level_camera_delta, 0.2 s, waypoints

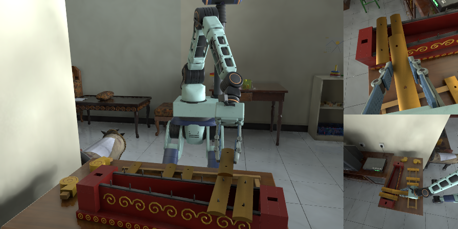R 171 324 780, -16 73 -66, -97 0 24, 41. Base. Camera 1202, 0 23 97, 100 1 0

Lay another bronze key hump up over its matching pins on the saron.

R434500427499505500479 B500500500
